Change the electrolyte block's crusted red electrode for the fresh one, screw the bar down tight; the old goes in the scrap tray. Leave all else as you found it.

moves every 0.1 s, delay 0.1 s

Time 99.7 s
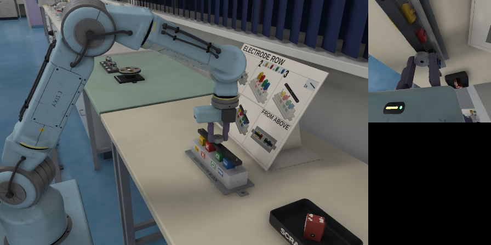C525 R529600430501600500600499509028e455522406

R497501493500555501500
R496501494499556501500
R495501495499555501500e495497506
R494501496500554501500
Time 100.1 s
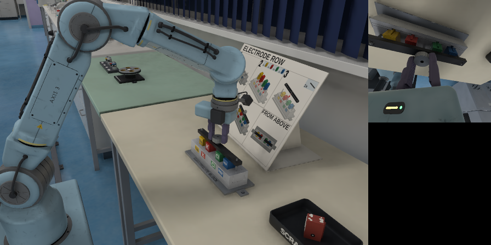C525 R528600428500600500574500433028e453521410

R494501497500552500500
R495501498500543500500
R496501499500531501500
R498501499500516500500
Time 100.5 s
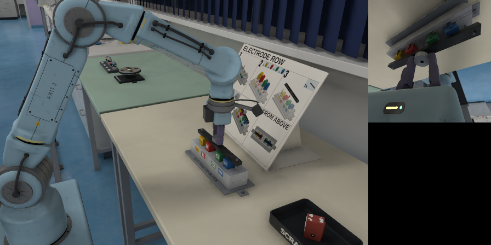C525 R525600426500600500509500400028e450520413

R499501499500506500500
hold
hold
R500501498500499500511
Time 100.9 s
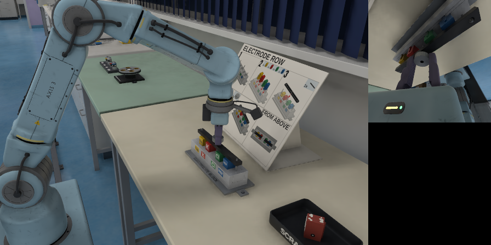C525 R525600426500600500494500400028e450519414

R500501497500497500500
R502500497500485500500
R504500499500471500500
R507500501500458500500
